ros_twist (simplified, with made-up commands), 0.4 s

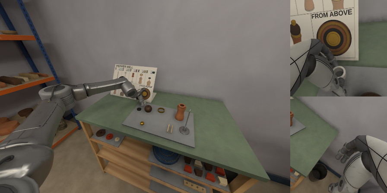R 375 -419 341, 0 0 -100, 100 0 0, 61, tips 12 13 134, 26 90 135, 7 90 135, -11 44 72. L 770 225 17, 14 -38 -91, -93 -36 1, 15, tips 16 -29 122, 18 -72 123, 7 -47 72, -11 -44 64. Base. Head 17 30. Camera 141 25 461, 83 25 -50, 28 -96 0

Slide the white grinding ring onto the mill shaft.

right_twist: {linear: {x: 0.000, y: 0.000, z: 0.000}, angular: {x: 0.00, y: 0.00, z: 0.00}}
right_gripper: {position: 0.061}
right_thumb: {thumb_x: 0.000, thumb_y: 0.000, thumb_z: 0.000}
right_index: {index_x: 0.000, index_y: 0.000, index_z: 0.000}
right_middle: {middle_x: 0.000, middle_y: 0.000, middle_z: 0.000}
right_ring: {ring_x: 0.000, ring_y: 0.000, ring_z: 0.000}
left_twist: {linear: {x: -0.006, y: -0.009, z: 0.065}, angular: {x: 0.00, y: 0.00, z: 0.00}}
left_gripper: {position: 0.001}
left_thumb: {thumb_x: 0.000, thumb_y: 0.000, thumb_z: 0.000}
left_index: {index_x: 0.000, index_y: 0.000, index_z: 0.000}
left_middle: {middle_x: 0.000, middle_y: -0.003, middle_z: -0.007}
left_ring: {ring_x: 0.000, ring_y: -0.003, ring_z: -0.007}
cmd_vel: {linear: {x: 0.000, y: 0.000}, angular: {z: 0.000}}
head: {pan: 0.00, tilt: 0.00}
